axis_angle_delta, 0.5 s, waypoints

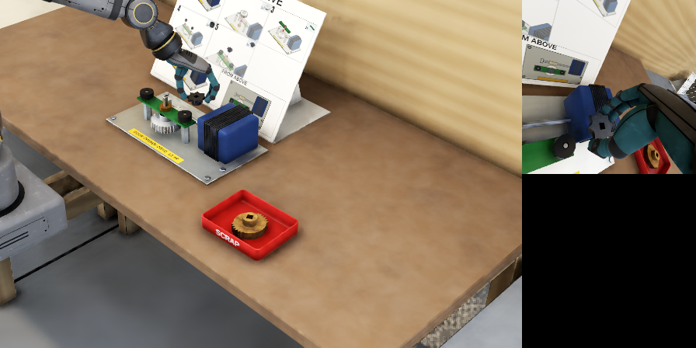R 515 -80 133, 1 0 -100, 68 -74 1, 38, tips 12 14 104, 21 64 105, 5 64 105. Base. Camera -466 -1299 1058, 56 58 -58, 73 -68 2

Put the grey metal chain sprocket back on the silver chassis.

position: -1.3 8.5 0.4; rotation: 0.05 0.07 1.00 4.7; gripper: 2.3; thumb: 0.1 1.4 -0.2; index: -0.1 -0.8 -0.1; middle: 0.0 -0.6 -0.1
